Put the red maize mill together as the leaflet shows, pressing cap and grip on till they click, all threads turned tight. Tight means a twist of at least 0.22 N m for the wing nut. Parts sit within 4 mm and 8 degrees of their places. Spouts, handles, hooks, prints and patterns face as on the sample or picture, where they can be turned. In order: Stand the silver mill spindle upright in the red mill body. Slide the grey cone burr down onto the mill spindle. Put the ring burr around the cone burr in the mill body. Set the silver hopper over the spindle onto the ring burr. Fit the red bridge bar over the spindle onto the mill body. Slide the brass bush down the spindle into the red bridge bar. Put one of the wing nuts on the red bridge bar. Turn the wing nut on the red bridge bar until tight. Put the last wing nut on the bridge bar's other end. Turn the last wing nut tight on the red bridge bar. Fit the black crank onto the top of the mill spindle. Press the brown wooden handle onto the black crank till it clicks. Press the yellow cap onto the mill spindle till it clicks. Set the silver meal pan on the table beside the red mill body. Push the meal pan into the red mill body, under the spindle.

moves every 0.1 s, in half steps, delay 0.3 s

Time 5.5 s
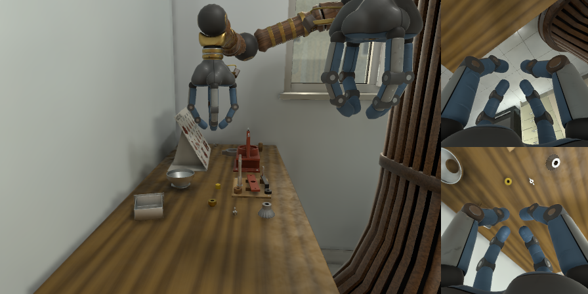C514 R495535462500600500509500400031t500474679i525500679m500525679r475500679e526472561 L561513375500600500491500600036t500528679i527500679m500473679r473500679e643484325

hold
hold
R516514525500498500500
R531530548 L502498502
R541542565500496500500
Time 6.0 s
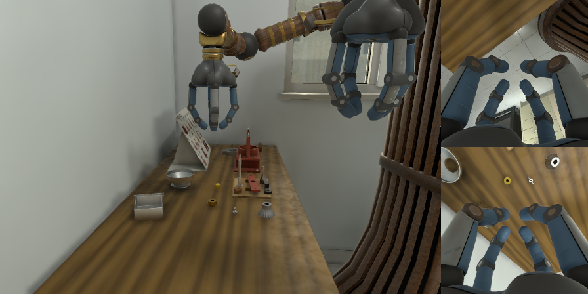C514 R495535461500600500509500400031t500474679i525500679m500525679r475500679e526472560 L561513374500600500491500600036t500528679i527500679m500473679r473500679e643484325

R547546576498494500500
R550552580500494500500e539532577
R550552580500494500500e541528575
R547550576500494500500e543528569
R545546569500496498500e544526561
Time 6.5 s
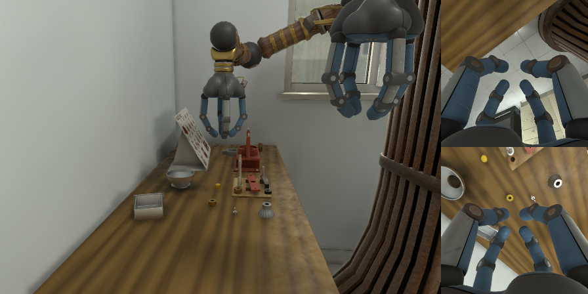C514 R504545476500600500512500401031t500474679i525500679m500525679r475500679e532479574 L561513374500600500491500600036t500528679i527500679m500473679r473500679e643484325

R538538559500496498500
R530532550
R523524538502498500500
R516514525
R509506515
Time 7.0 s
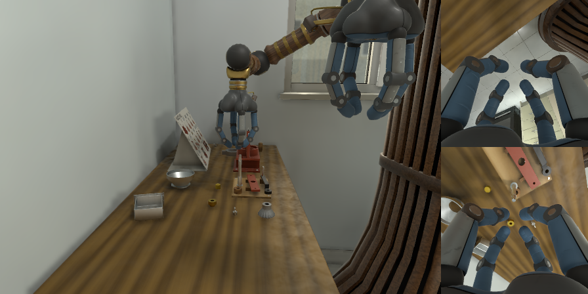C514 R515557494500600499517499401031t500474679i525500679m500525679r475500679e544487594 L561513374500600500491500600036t500528679i527500679m500473679r473500679e643484325

hold
hold
hold
R502524500500500498500
R502548500
R502558500
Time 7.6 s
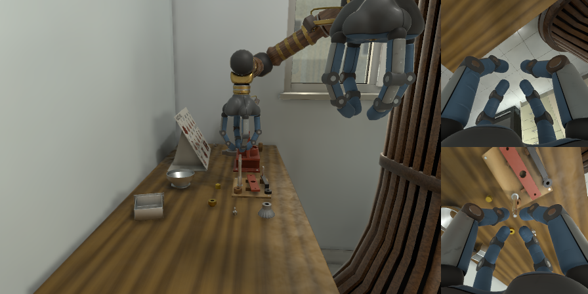C514 R518560499500600500518500402031t500474679i525500679m500525679r475500679e548488599 L561513374500600500491500600036t500528679i527500679m500473679r473500679e643484325

R502556502
R502546502
R504532502
R502514502
hold
